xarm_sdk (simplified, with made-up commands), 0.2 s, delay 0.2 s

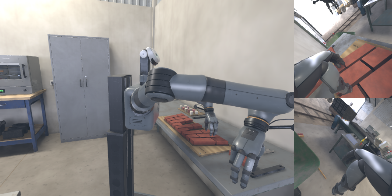R 479 -449 212, -2 -1 -100, -64 -77 2, 83, tips 17 -3 124, 28 96 125, 6 97 125, -13 40 67. L 481 160 73, 0 -1 -100, -33 94 0, 65, tips 16 -5 124, 27 -87 125, 6 -88 125, -13 -41 64. Base. Camera 273 -901 530, -22 95 -22, 97 23 1
right.set_servo_cartesian([479.1, -448.5, 211.9, 178.8, 0.4, -39.6])
right.set_gripper_position(737)
right.move_thumb(17.1, -3.2, 123.9)
right.move_index(28.1, 96.2, 125.0)
right.move_middle(5.6, 96.8, 124.8)
right.move_ring(-13.1, 40.0, 66.7)
left.set_servo_cartesian([481.4, 160.2, 72.6, -179.8, -0.2, -160.8])
left.set_gripper_position(578)
left.move_thumb(16.5, -5.5, 123.9)
left.move_index(27.2, -86.9, 124.7)
left.move_middle(5.6, -87.7, 125.0)
left.move_ring(-13.2, -40.5, 64.1)
base.move(0.0, 0.0, 0.0)

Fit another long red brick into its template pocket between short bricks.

right.set_servo_cartesian([478.9, -448.7, 212.0, 178.8, 0.4, -39.6])
right.move_thumb(17.3, -2.7, 123.6)
right.move_index(27.9, 96.2, 125.0)
right.move_middle(5.6, 97.0, 124.8)
right.move_ring(-13.4, 40.8, 66.4)
left.set_servo_cartesian([563.3, 158.5, 102.5, -179.8, -0.1, -156.8])
left.set_gripper_position(612)
left.move_thumb(16.7, -3.3, 123.8)
left.move_index(27.9, -89.5, 124.6)
left.move_middle(5.6, -89.7, 124.9)
left.move_ring(-13.1, -40.4, 66.7)
